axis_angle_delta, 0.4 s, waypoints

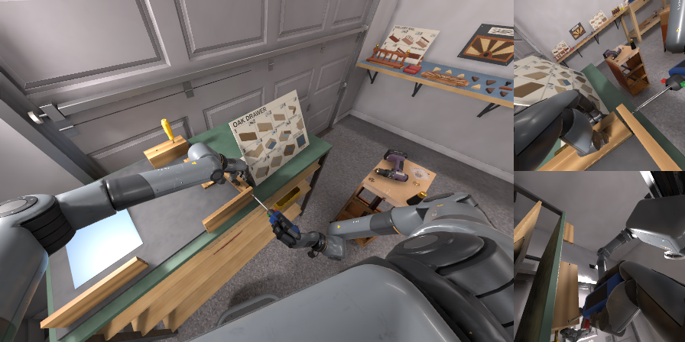R 348 -193 37, 90 42 8, -39 74 55, 36, tips 12 19 122, 26 69 125, 6 74 125, -14 64 120. L 554 -109 77, -4 -5 -100, -34 94 -4, 11, tips 17 -33 123, 25 -61 124, 6 -60 124, -14 -59 121. Base. Camera 122 -27 634, 62 -22 -75, -33 -94 0

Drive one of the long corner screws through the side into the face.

right position: 0.4 0.2 0.1; rotation: -0.40 0.82 -0.41 0.3; gripper: 2.0; thumb: 0.8 4.5 -1.8; index: -0.2 -2.6 -1.0; middle: 0.0 -1.6 -0.5; ring: 0.0 -0.3 -0.1
left position: -0.1 0.1 -0.4; rotation: 0.15 0.73 0.66 0.4; gripper: 0.0; thumb: 0.7 -4.2 -2.3; index: -0.2 2.6 -1.2; middle: 0.0 1.7 -0.9; ring: 0.1 1.0 -0.4
